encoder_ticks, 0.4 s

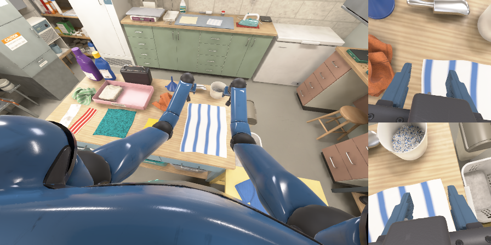R joints -6 41 64 -3 -75 6, 774 -159 187, 51 0 -86, -1 -100 0, 57. L joints -10 39 67 -6 -76 10, 759 116 187, 51 0 -86, 0 -100 -1, 57. Torso joints 817. Base. Camera 98 14 829, 52 11 -85, 21 -98 0
1983,2515,2778,2011,1199,2116,57,1933,2496,2811,1985,1181,2160,57,817,0,0,2048

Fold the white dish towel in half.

1989,2555,2708,2011,1268,2113,57,1914,2534,2748,1970,1240,2185,57,817,0,0,2048
